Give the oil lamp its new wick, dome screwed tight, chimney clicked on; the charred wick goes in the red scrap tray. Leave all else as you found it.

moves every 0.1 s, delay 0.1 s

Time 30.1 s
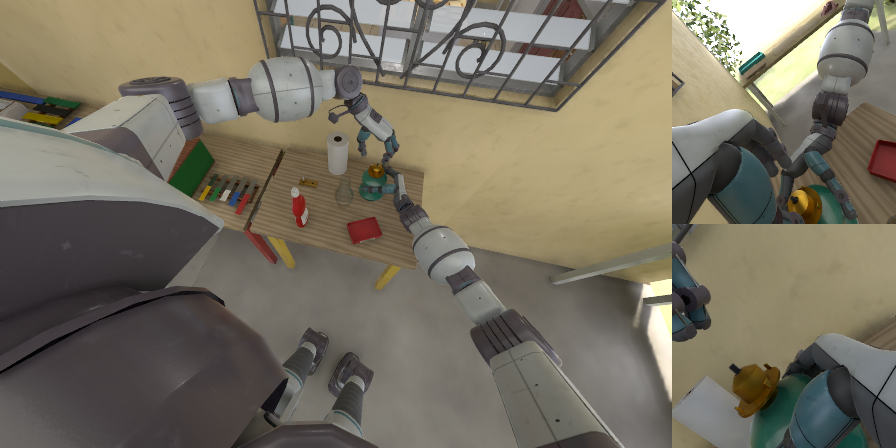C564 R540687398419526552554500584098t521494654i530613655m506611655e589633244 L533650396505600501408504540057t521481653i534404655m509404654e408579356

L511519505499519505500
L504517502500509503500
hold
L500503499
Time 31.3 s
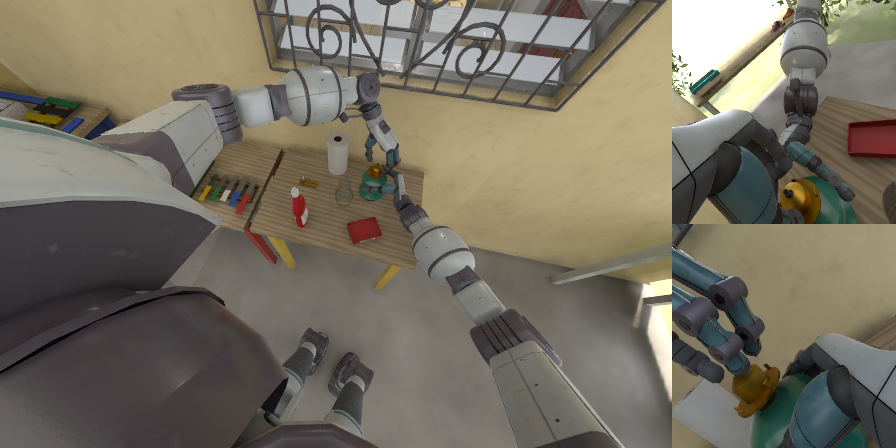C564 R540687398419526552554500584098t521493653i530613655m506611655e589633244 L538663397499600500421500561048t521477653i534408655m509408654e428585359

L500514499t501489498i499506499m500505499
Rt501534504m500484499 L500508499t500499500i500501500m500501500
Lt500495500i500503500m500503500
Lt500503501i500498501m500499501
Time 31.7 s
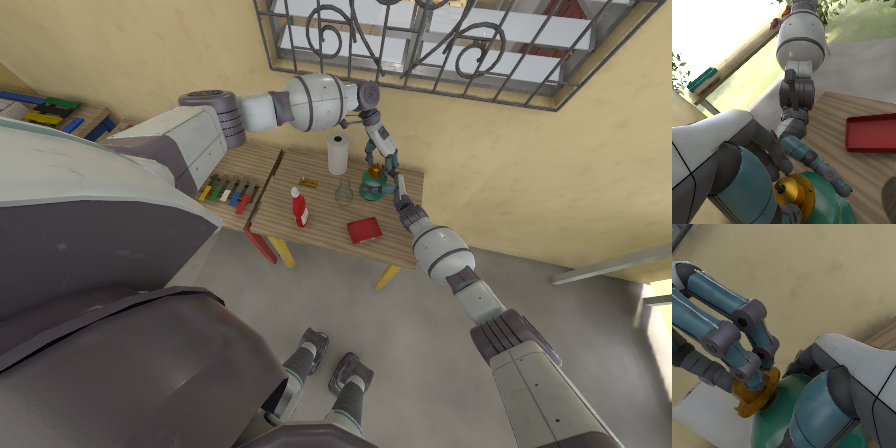C564 R540687398419526552554500584100t521492653i530613655m506611655e589633244 L538668397499600500421500561040t521472653i534412654m509411654e430587358

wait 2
Lt500499500i500505500m500504500
Li500508500m500508500
Li500511500m500510500
Li500507500m500506500
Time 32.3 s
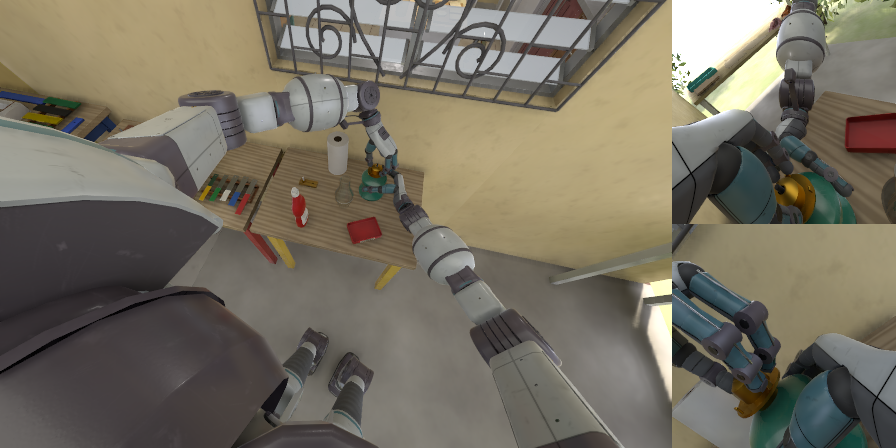C564 R540687398419526552554500584100t521491653i530613655m506610655e589633244 L538668397499600500421499561037t521474653i533416655m509417655e430587358

Li500502499m500505500
Lt501485497i499509497m499506497
Lt502471492i498516494m499512494
Lt504461487i497522493m499516492
L500500501500498500500t503464488i497521493m499515493
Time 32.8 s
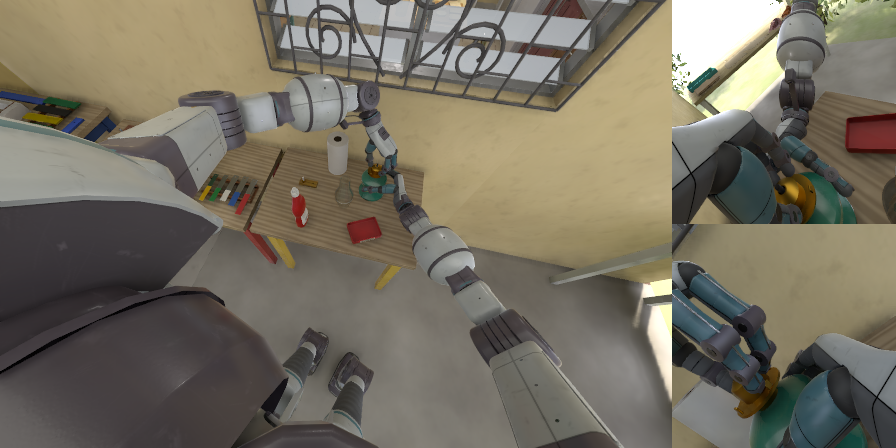C564 R540687398419526553554500584100t521491653i530613655m506610655e589633244 L538668397500600500421500561032t522472653i534417655m509422654e430588358

L501500500500494499500t503463488
L501500500500485499500t503464488
L501500500500474500500e473497496
L501500500500467500500t507462488i496522493m499517493
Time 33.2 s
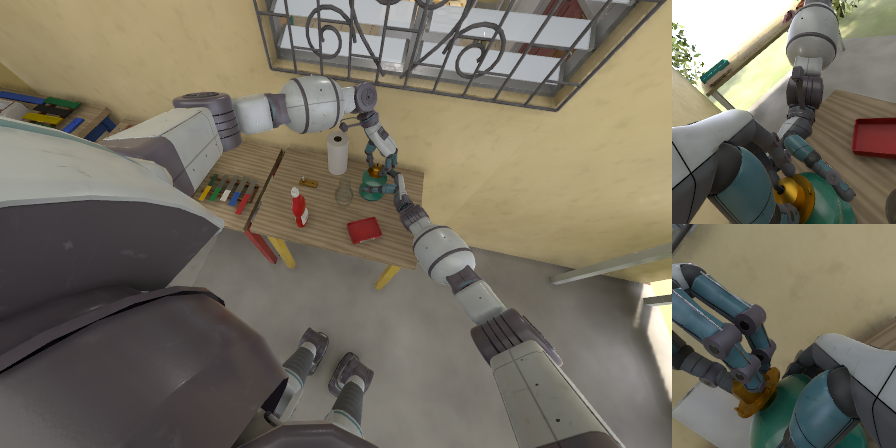C564 R540687398419526552554500584100t521491653i530613655m506611655e590632245 L538668397500600499411500545031t516471653i535418655m509420654e424587357

L501500500501464499500t510462488i496521493m499518492
Rt502535504 L501500501501464499500t513463488
L501499501501464499500
L501500499501466500500t517464488m499517492
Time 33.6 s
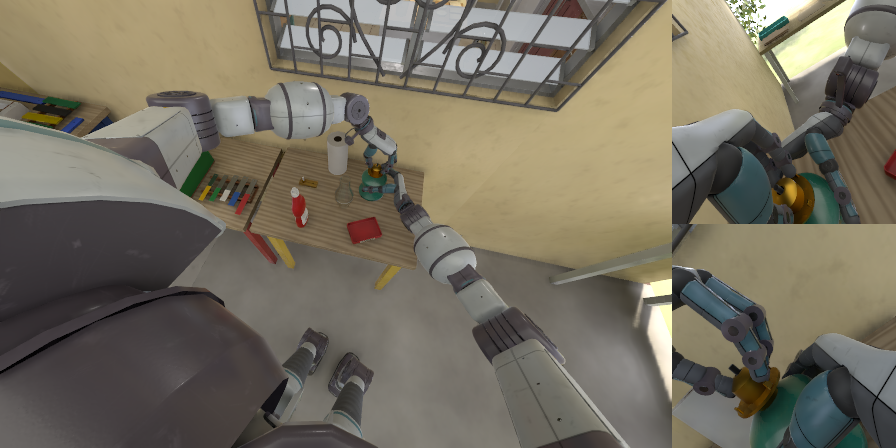C564 R540687398418526551553500585100t521491653i530613655m506611655e590632245 L538668397500600499400500505028t512470652i535421655m509421654e415586356

L501499498501467500500t517465489i497516494
L501499497500468500500
L501500497500467500500
L501500497500466500500
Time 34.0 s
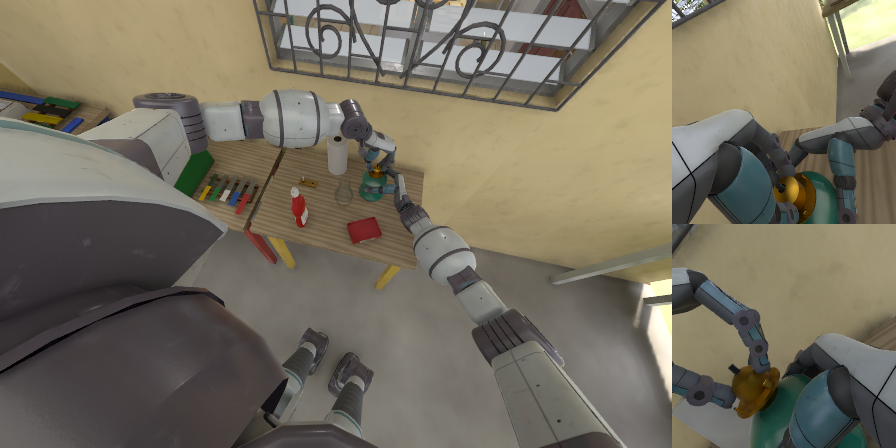C564 R540687398419527552554500584100t521491653i530612655m506610655e590633244 L538668397500600499408500461028t519469653i534421654m509421654e409586354

L502499496501463500500t510464488i497518494
L502499496500458500500
L503500497500453500500
L503500497500449501500
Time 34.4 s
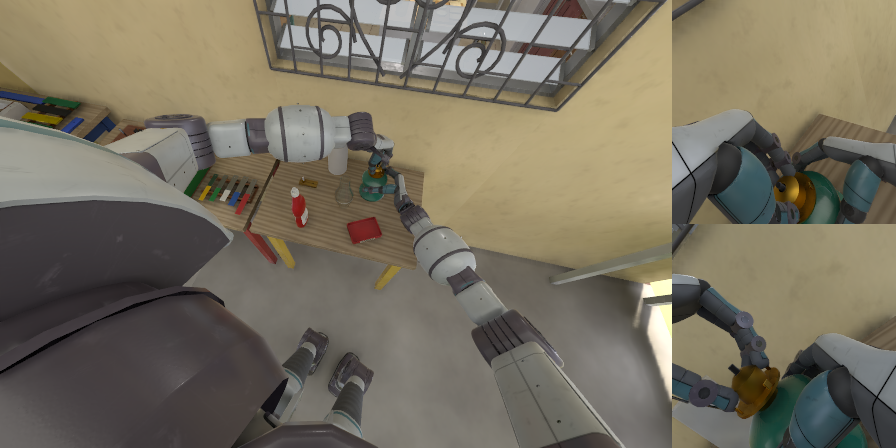C564 R540687398419527552554500584100t521491653i530612655m506610655e590633244 L538668398501600499448499414028t520469653i534420654m509421654e412598348

L503500497501448501500e543533491
L504499497501447501500
L504500498500447501500e557527492
L504499498500447502500e562525490
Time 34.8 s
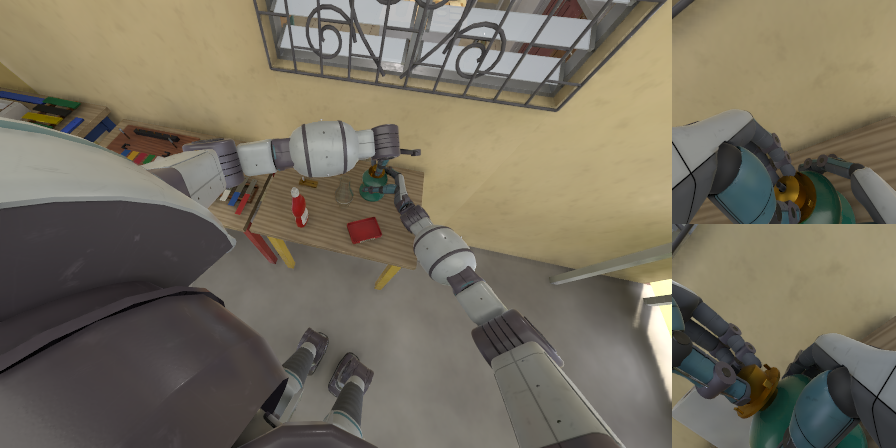C564 R541687398419527552554500584100t522491653i530612655m506610655e590633244 L538668397502600500509499400028t521469653i534420655m508421654e424608345

L504499499500449502500e562521490
L503499498500460502500e551515491
L503499499500471502500
L504500499500478501500e527497503
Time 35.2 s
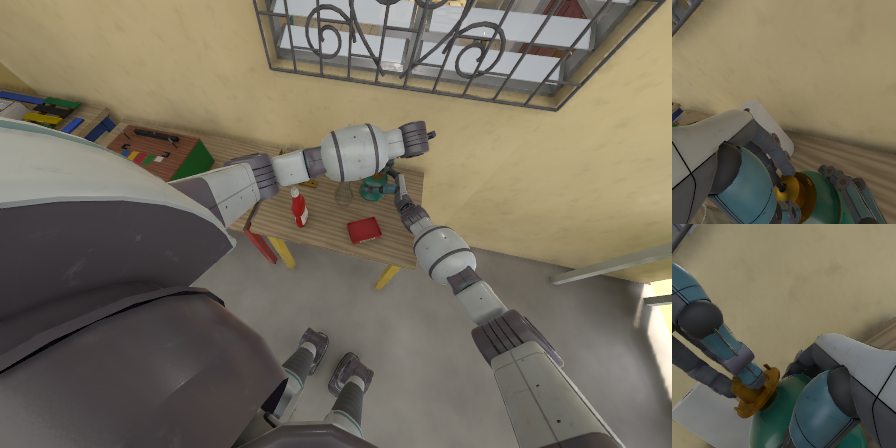C564 R541687398419527552554500584099t522491653i529612655m506610655e590633244 L537668397501600500568499427028t522469653i534420655m508422654e447617340

L503500499500483501500t508466488e516479517
L502500499500490501500
Le504489509
hold
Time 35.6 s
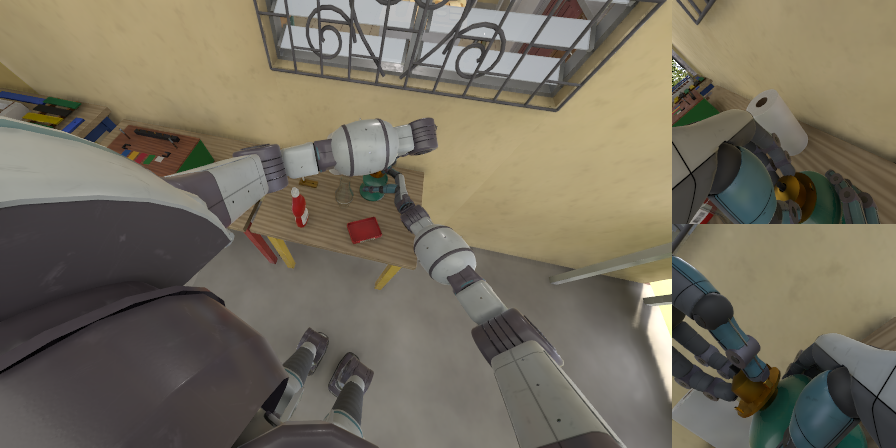C564 R541687398419526552554500584099t521491653i529612655m506610655e590633244 L538668397500600501579500439028t522468653i534420655m508421654e451612344

hold
L501500500499502500500t505470491i497517495m499515494
L500500500499503500500t502487497i499507498m500506497
Lt499500500i501500500m501500500
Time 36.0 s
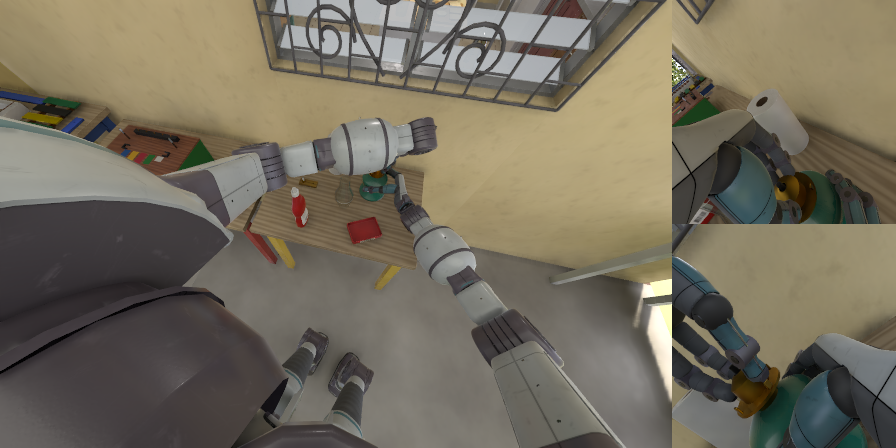C564 R540687398419527552554500584099t521491653i530612655m506610655e590633244 L537668397500600500578500437028t522469653i534419655m508421654e450611345

L501500499500502500500t500501500i500499500m500499500
L502500499500504500500
L502500499500509500500t501500500i500499500m500500499
L502500500500520500500t500502500i500499500m500498500
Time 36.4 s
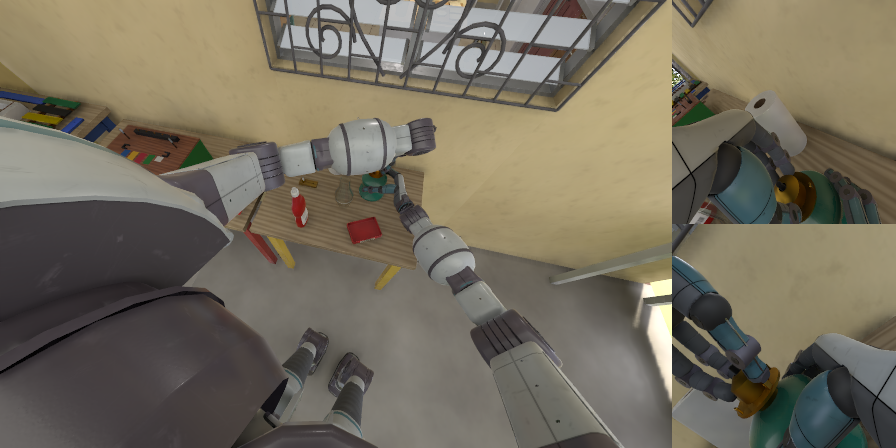C564 R540687398419527553555500584099t521491653i529612655m506610655e589633244 L537668397500600500576500435032t522471653i534417655m508419654e449611345

L501500500500533500500t500505500i500494500m500494500
L500500500499544500500t500507500i500490499m501489500e453479511
L499500500499552499500t500508500i500490499m501485499
L499500500500555499500t499504500m501491500e442471509
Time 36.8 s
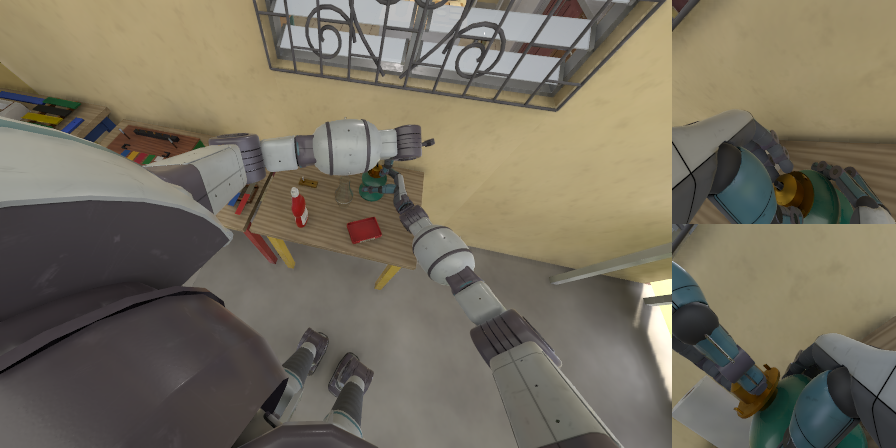C564 R540687398419526553554500584099t521491653i529612655m506610655e589633244 L538668397499600500537500407046t522476653i534409655m509410654e438607348

L499502499500556499500m500497500
L500500499499556499500e451468506
L500499500499555498500m500502500
L500499501499550498500
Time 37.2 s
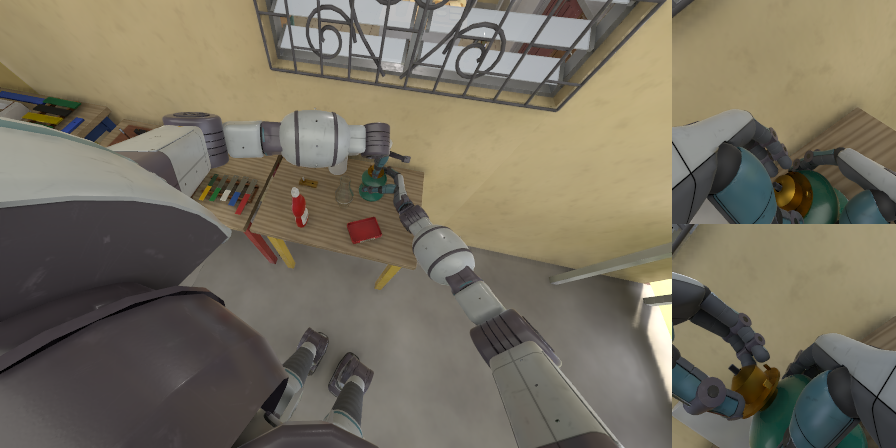C564 R540687398419526552554500584099t521491653i529612655m506610655e589633244 L538668397498600500461500408054t521479653i534405654m509404654e418595352

L499501500499544498500e481471508
L500500500499539498500
L500500501499534499500
L500500501499530499500e503475512
